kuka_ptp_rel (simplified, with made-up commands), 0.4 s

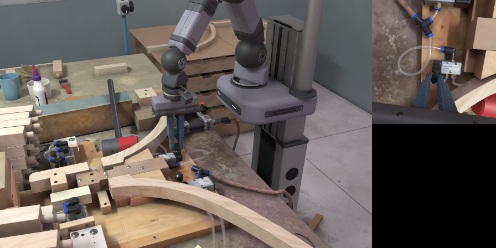R joints -24 19 120 0 41 -62, 383 145 878, -1 0 -100, 100 -7 -1, 15. Torso joints 772. Camera 728 1140 1530, -31 -82 -48, -93 36 0

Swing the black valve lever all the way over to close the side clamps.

PTP_REL {A1 0.19, A2 0.15, A3 -0.21, A4 0.34, A5 0.04, A6 -1.81}
GRIP(31.6)
